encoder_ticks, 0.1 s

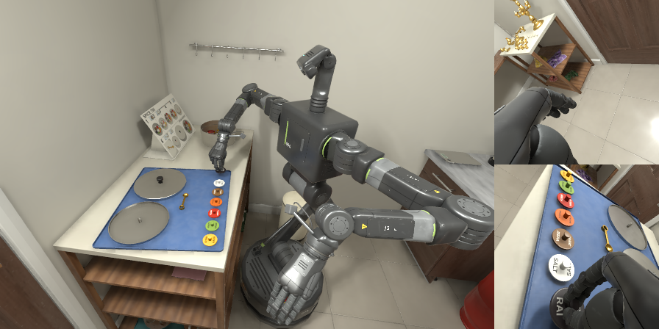R joints 94 94 -118 133 74 -35 -3, 301 -288 56, 0 0 -100, 72 69 0, 4, tips 15 33 124, 24 51 125, 7 53 125, -10 42 57, -22 42 51. L joints 82 97 -80 124 62 -65 53, 377 452 168, 0 0 -100, -94 -34 0, 96, tips 15 12 123, 21 -106 124, 4 -106 125, -13 -107 122, -28 -104 102. Torso joints 328. Base. Camera 620 681 747, -37 -75 -55, -91 41 5
3115,3112,707,3563,2889,1650,2019,4,15,33,124,24,51,125,7,53,125,-10,42,57,-22,42,51,2976,3152,1132,3457,2757,1309,2655,96,15,12,123,21,-106,124,4,-106,125,-13,-107,122,-28,-104,102,328,0,0,2048

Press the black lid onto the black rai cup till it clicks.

3162,3172,799,3597,2997,1538,1985,0,16,49,119,21,43,122,6,44,121,-11,43,56,-21,42,51,2976,3152,1132,3458,2756,1309,2655,96,15,12,123,21,-106,124,4,-106,125,-13,-107,122,-28,-104,102,328,0,0,2048
